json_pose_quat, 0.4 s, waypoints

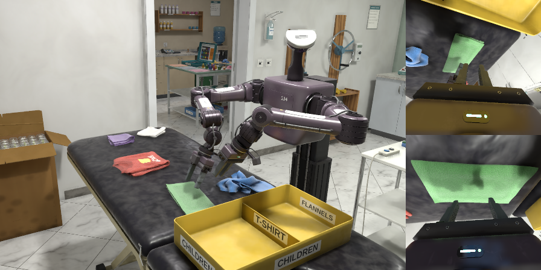R 556 -33 912, 44 -2 -90, 1 100 -2, 70. L 539 137 1015, 37 -39 -84, 92 28 27, 25. Base. Camera 1244 1192 1576, -49 -82 -31, -86 51 2
{"right": {"position": [0.556, -0.033, 0.912], "rotation": [0.226, 0.002, 0.974, -0.009], "gripper": 0.070}, "left": {"position": [0.539, 0.137, 1.015], "rotation": [0.280, 0.597, 0.751, -0.040], "gripper": 0.025}, "base": [0.000, 0.000, 0.000]}

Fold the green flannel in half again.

{"right": {"position": [0.557, -0.015, 0.906], "rotation": [0.223, 0.052, 0.973, -0.014]}, "left": {"position": [0.532, 0.136, 1.019], "rotation": [0.303, 0.564, 0.767, -0.044]}}
